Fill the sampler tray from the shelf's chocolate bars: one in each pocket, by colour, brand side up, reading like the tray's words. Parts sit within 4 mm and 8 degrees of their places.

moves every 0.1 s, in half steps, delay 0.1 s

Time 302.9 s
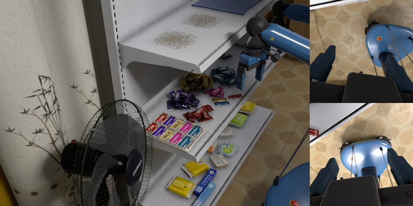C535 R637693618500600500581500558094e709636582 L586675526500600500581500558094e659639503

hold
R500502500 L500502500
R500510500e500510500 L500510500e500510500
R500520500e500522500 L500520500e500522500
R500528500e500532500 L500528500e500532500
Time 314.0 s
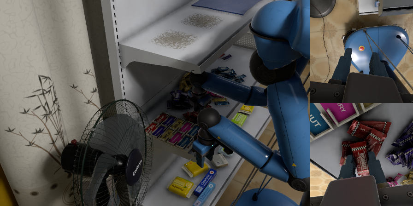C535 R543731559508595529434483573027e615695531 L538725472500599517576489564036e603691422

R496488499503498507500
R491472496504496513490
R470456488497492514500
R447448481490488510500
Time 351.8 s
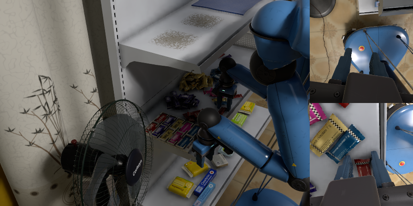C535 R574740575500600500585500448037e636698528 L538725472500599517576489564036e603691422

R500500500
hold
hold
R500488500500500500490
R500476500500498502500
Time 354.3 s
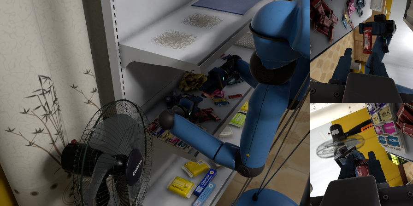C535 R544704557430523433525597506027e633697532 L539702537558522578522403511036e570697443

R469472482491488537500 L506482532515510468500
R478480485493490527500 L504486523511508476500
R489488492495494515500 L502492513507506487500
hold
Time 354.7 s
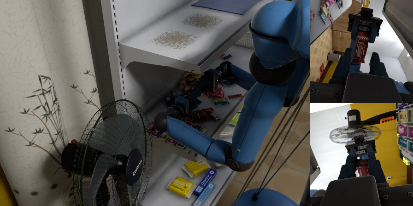C535 R538699553433501426501600500027e629697536 L540699544567501575501400501036e563697449

hold
hold
hold
L512502513500498498500
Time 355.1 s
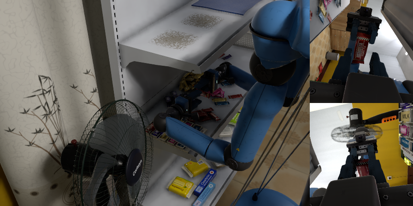C535 R538699553433500426500600500027e629697536 L540699544567500574501400500036e562696450

L522502523500496498500
L520502522
L513500515500498500500
L510498512
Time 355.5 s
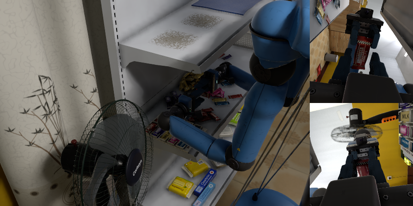C535 R538699553433500426500600500027e629697536 L544699548566500575500400500036e564697449

L508500510
L505500505
hold
hold
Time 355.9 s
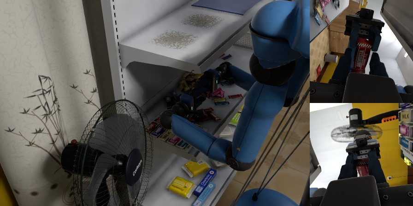C535 R538699553433500426500600500027e629697536 L545699549565500576499400500036e564697450

L500498500500500500484
hold
L500500500
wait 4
L500500500500500500490
hold
hold
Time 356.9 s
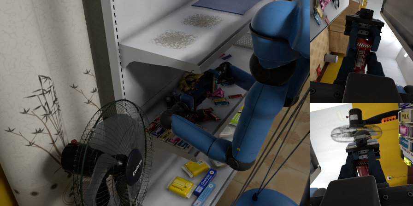C535 R538699553433500426500600500027e629697536 L545699549566499576499400500027e564697450

R500498500500500500510
hold
hold
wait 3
R507500505 L495498493
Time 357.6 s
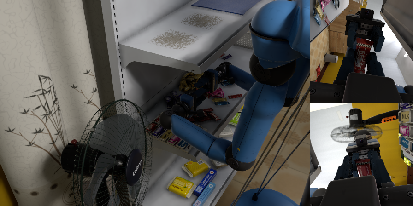C535 R538699553433500426500600500037e629697536 L545699549566500576499400500027e564697450

R518500520 L487498483
R527504536503502496500 L479504482500498510500
R529508547506504491500 L474512489499496524500
R524512552512508482500 L474518499500494539500
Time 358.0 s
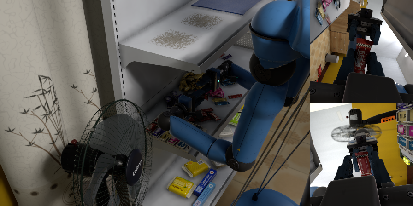C535 R541699558433501426501600501037e629697537 L542699547565501576502400500027e564697449

R514518550518512471500 L474522505501494547500
R509522549519514465500 L474524509498494551500
R507524548520516463500 L473524511498496553500
R506524550520518461500 L473526511496500552500
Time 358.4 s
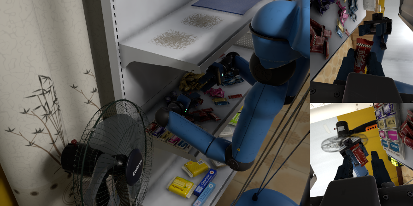C535 R545703569429523433521597511037e628697540 L537704547558522579535406501027e563696449

R506524550520518461500 L472526509494504552500
R506524550518520463500 L472526509492506551500
R507522548518520463500 L472526509490508551500
R509520549516520460500 L472524509490512549500
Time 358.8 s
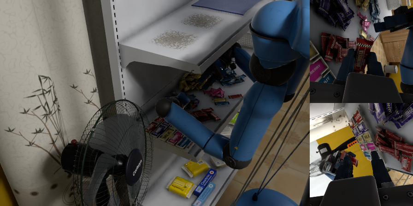C535 R547709580432552448550585519037e627696543 L530710550546546576568427503027e562696451

R511520549516520460500 L472524507486514548500
R511520549516520462500 L470524506483516545500
R511520547516520462500 L468522508483520544500
R511520547516520460500 L464524509482522541500
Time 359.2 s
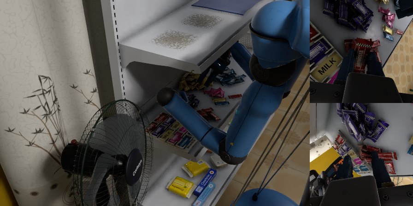C535 R549713591444575466575564518037e623695548 L524715551533567566590457500027e558695456

R513518546514522460500 L459524510478524540500
R513516546514522462500 L455522511476524538500
R514516544516520462500 L455522511474526536500
R514516542516520460500 L455520509473528533500
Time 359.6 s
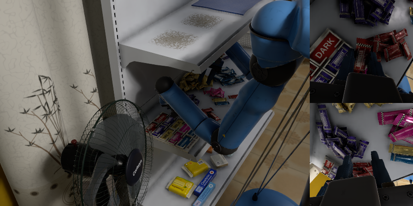C535 R552717601465592482592537510037e617693552 L515721554520585549598485487027e553692465

R514514544518522463500 L453518511472530529500
R513510539518520469500 L453518511469532524500
R510508531515516475500 L453516511467532522500
R506506520510510482500 L460520506465532520500
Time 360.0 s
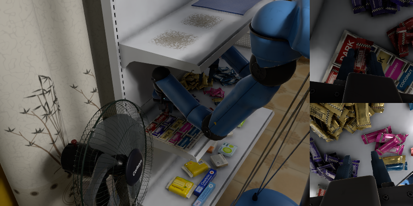C535 R555721610490599498599510498037e611690556 L505725556509596526594501465027e546685478

R502502509505504493500 L473526501466532516500
L486526497473526511500
L494520499
R500498498500500500500 L498514500498502502500
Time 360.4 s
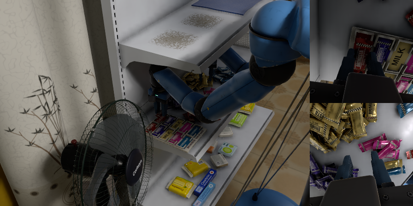C535 R555721613498600503600503493037e609689557 L498731557501600501583500444027e542676489

hold
hold
R500500500
hold
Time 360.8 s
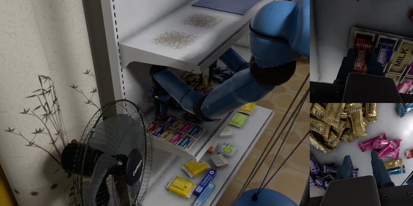C535 R555721613498600503600502493037e609689557 L498733557500600500583500444027e542676490

L500502500
L500506500
L500510500
L500512500
L502512500
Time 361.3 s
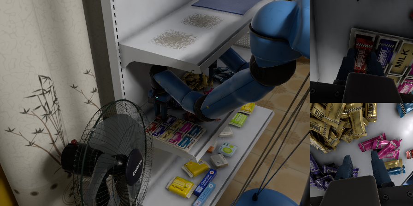C535 R555721613498600503600503493037e609689557 L498734557500600500583500444027e542676490

L502510500
L500508500
L500506500
L500504500500500500510
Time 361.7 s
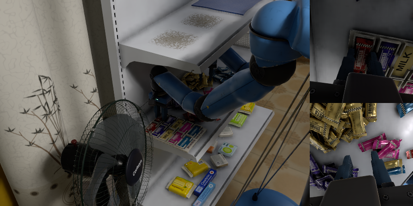C535 R555721613498600503600503493037e609689556 L498737557500600500583500444027e542676490

L500502500500500500506
hold
hold
hold
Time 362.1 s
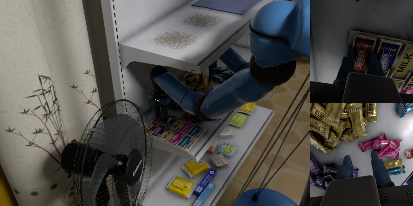C535 R555721613498600503600503493037e609689556 L498737557500600500583500444027e542676490

hold
hold
hold
hold
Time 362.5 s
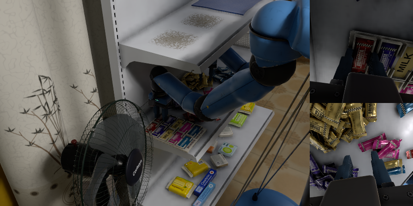C535 R555721613498600503600503493037e609689556 L498737557500600500583500444033e542676490

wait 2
R506506511513500505500 L500486498
R510512522527500507500 L502470498
R508520520531500508500 L511442496509500498500
R504526513531500508500 L526424491518500493504
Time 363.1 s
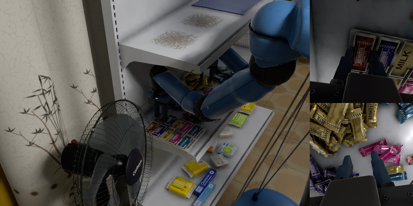C535 R556723615495599513600506494037e612691553 L498734557500600500583500444033e542676490

R500524508521500506500 L552442474522500492500
R501520506512500502500 L580470459522500492500
L593484453520502492500
R500504500 L593484453520502492500
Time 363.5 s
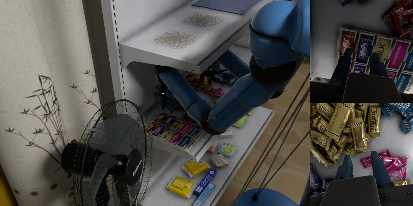C535 R557728618491595528599511495037e617694547 L509722552505599515583505444037e549685478

L593486453520500490500
L593486453520500490500
L580488459518500493500
L561490469513500495500
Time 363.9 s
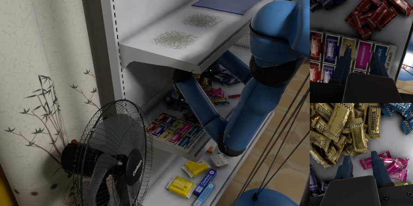C535 R557729618491595529599511495037e617694547 L529719542510595531583509445037e561694461

L534494484
hold
hold
hold
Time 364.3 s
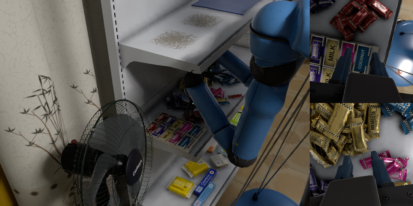C535 R557729618491595529599511495037e617694547 L537717537512592536583510445037e566696453

R501514506501498504500 L500500498
R500530510502498509500
R498530510
R496520507501500504500
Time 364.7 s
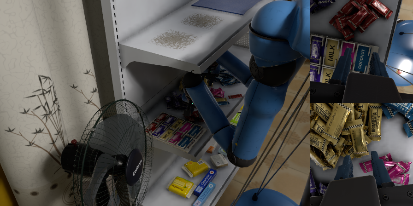C535 R557732619488595529599514496037e618694546 L537717537513592536583510445037e566696453

R497514505
R499514504
hold
hold
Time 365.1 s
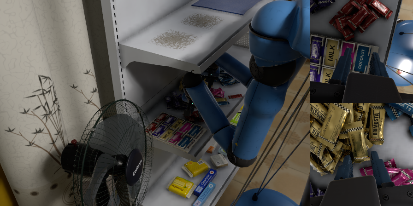C535 R556736620486594530599516496037e619694546 L537717537513592536583510445037e566696453

hold
R500500500500500500484
hold
hold
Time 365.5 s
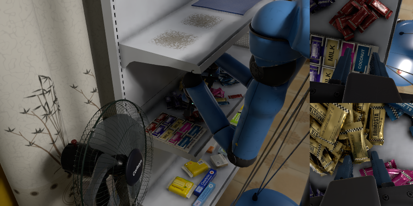C535 R556736620486594530599516496036e619694546 L537717537513592536583510445037e566696453

hold
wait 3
R500500500500500500490
hold
hold
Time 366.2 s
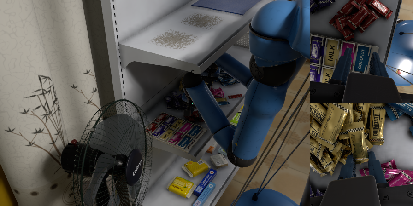C535 R556736621486594530599516496027e619694546 L537717537513592536583510445037e566696453

hold
hold
hold
hold
R500488498
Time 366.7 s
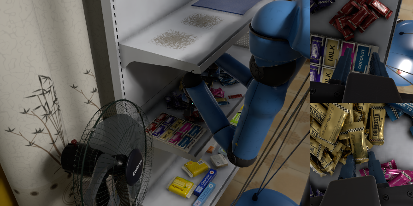C535 R556736621486594530599516496026e619694546 L537717537513592536583510445037e566696453

R501474496500498502500
R497456493494488511500
R496446489486476520500 L500498500502500498500
R493450476483470525500 L500494502508492491500
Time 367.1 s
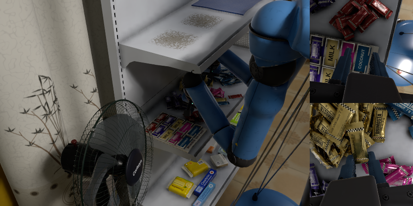C535 R556729619479594526598521502026e619694546 L537717537513592536583510445037e566696453

R491460462482468529500 L499488504514484482500
R491470443484466529500 L497482504518478473500
R491478431484466529500 L497478504521472467500
R491480425484468529500 L497476505522472464500
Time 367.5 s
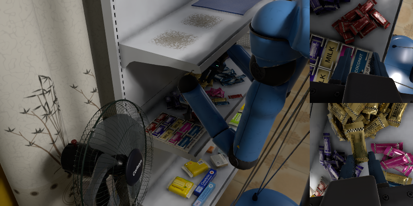C535 R554721610455589506588543521026e623695546 L537714538521585548591501458037e567697451

R491480425483468531500 L498474508522474462500
R493482425483468531500 L500474510522474460500
R493480423485468532500 L502478509518476459500
R493478423485468532500 L504482509515480456500
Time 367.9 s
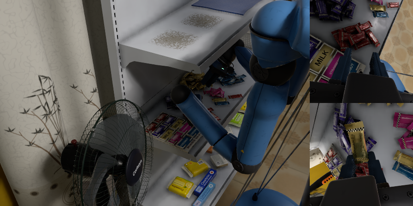C535 R552717593437576483568564534026e629697539 L537709540532568566595479475037e568697446

R495478422485470534500 L505482507512484451500
R495478422483470533500 L505484505510488449500
R495476424483470533500 L505484507508492451500
R497476424483472533500 L505486507504494448500
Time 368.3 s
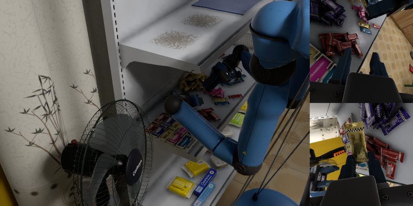C535 R551712576427555460541582539026e633697533 L538705541546547575583447483037e568697445

R497476424483474533500 L505484505502496447500
R499476424483474535500 L507484505502498447500
R499476422483474535500 L507484505502500447500
R499474424481476535500 L507486505500502449500
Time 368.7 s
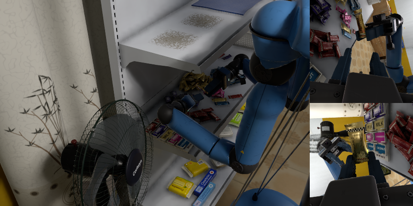C535 R550707559426530439510594533026e636698528 L539702543558524577556419483037e566697447

R500474429479480533500 L505486503498504451500
R502478441482484529500 L504488503498506457500
R503484456487488524500 L504490503498506467500
R501492476491492513500 L504494503500504482500
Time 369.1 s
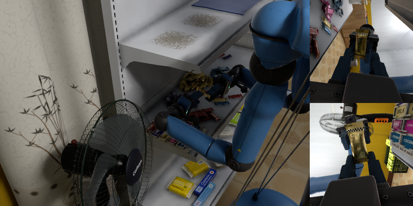C535 R550702544432504427484597520026e639697524 L540699543566503575524404483037e563697449

R502496492
hold
R500500500
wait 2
L512500511500502500500
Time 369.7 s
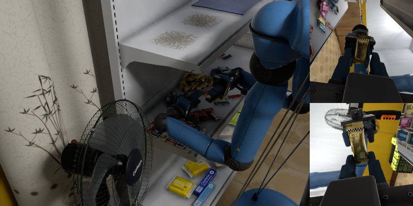C535 R550701542433500425480597517026e639697524 L540699544567500574519403483037e563696449

L524500521498504502500
L524500521
L517500516
L512502511
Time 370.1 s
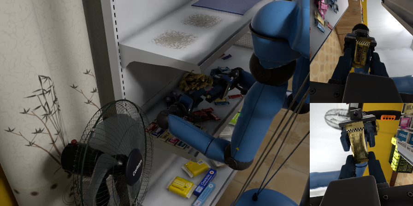C535 R550701542433500425480597517026e639697524 L544699547568501573520403483037e563696450

L508500510
L505500505
hold
hold
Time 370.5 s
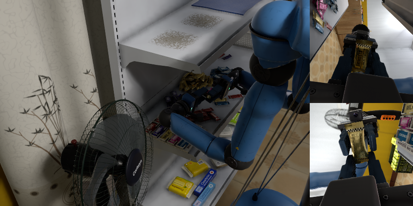C535 R550701542433500425480597517026e639697524 L546699549568501573520403483037e563696450

L500500500500500500484
hold
hold
L500498500
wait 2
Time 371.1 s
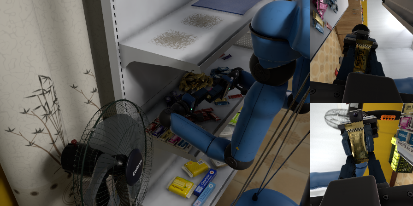C535 R550701542433500425480597517026e639697524 L546699549568501573520403484027e563696450

hold
hold
R500500500500500500510 L500500500500500500490
hold
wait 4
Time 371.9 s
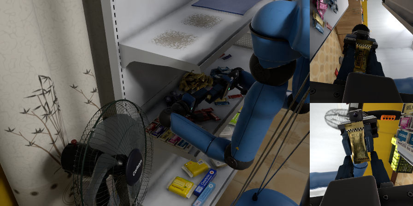C535 R550701542433500425480597517036e639697524 L546699549568501573520403483026e563696450

R507500507 L495500495
R520500520 L485500485
R529502537506502501500 L478504479500498508500
R529504547514502501500 L475512481499496524500
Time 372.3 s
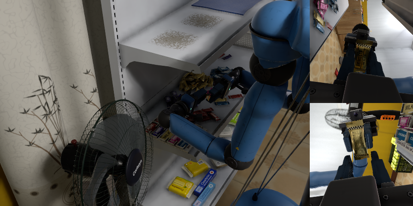C535 R552701545433500425480597517036e639697524 L544699548568501573520403484026e563696450

R523510547526504501500 L475518485498494538500
R515514546540506504500 L476524489497494546500
R509516545548506504500 L475526491496494550500
R505518544551504502500 L475526493496496552500
